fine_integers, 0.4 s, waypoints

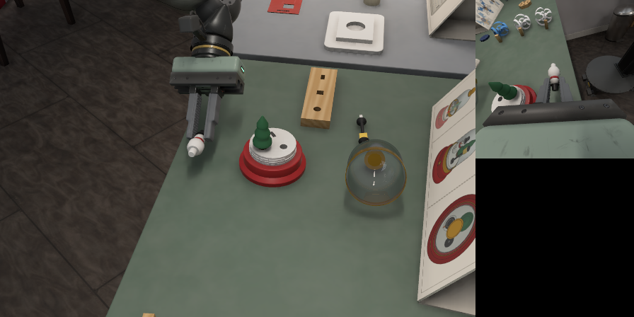R 432 317 59, 4 -83 -55, -99 4 -14, 18. Camera 643 -350 633, -17 72 -67, 98 20 -2
43212,31741,5876,15535,-17555,9861,1754

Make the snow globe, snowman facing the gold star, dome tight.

46020,31578,12280,12593,-22476,13239,46
